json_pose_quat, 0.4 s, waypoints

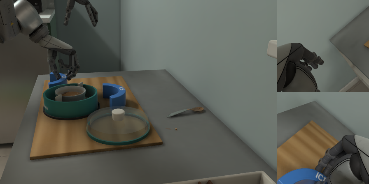R 506 73 820, 0 0 -100, 98 19 0, 17, tips 16 33 135, 26 65 136, 7 66 135, -11 44 71. L 540 389 956, 0 0 -100, -100 0 0, 104, tips 9 10 133, 25 -112 135, 6 -113 135, -11 -113 131. Base. Camera 657 -864 1118, 11 93 -36, 99 -11 2
{"right": {"position": [0.506, 0.073, 0.820], "rotation": [0.000, -0.637, -0.770, -0.002], "gripper": 0.017, "thumb": [0.016, 0.033, 0.135], "index": [0.026, 0.065, 0.136], "middle": [0.007, 0.066, 0.135], "ring": [-0.011, 0.044, 0.071]}, "left": {"position": [0.540, 0.389, 0.956], "rotation": [0.001, 0.707, -0.707, -0.001], "gripper": 0.104, "thumb": [0.009, 0.010, 0.133], "index": [0.025, -0.112, 0.135], "middle": [0.006, -0.113, 0.135], "ring": [-0.011, -0.113, 0.131]}, "base": [0.000, 0.000, 0.000]}

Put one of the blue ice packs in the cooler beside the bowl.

{"right": {"position": [0.506, 0.073, 0.849], "rotation": [0.000, -0.638, -0.770, 0.004], "gripper": 0.002, "thumb": [0.018, 0.052, 0.128], "index": [0.024, 0.055, 0.133], "middle": [0.006, 0.059, 0.132], "ring": [-0.011, 0.043, 0.066]}, "left": {"position": [0.541, 0.389, 0.956], "rotation": [0.000, 0.708, -0.707, -0.001]}}
